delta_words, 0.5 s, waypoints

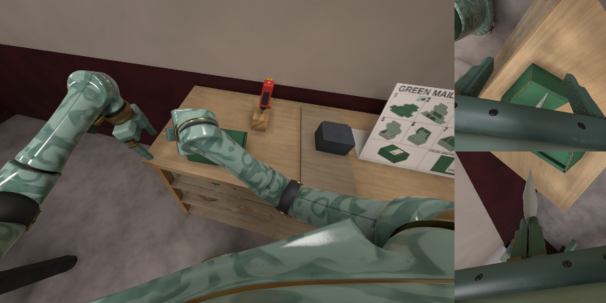R -151 355 343, -47 63 62, 12 74 -66, 0. L -257 414 345, 23 97 4, -18 0 98, 99. Base. Head -15 53. Camera 573, 0 80 60, 100 0 0

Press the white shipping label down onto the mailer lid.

R right 0 close 1 L right 0 B543541354 E500500
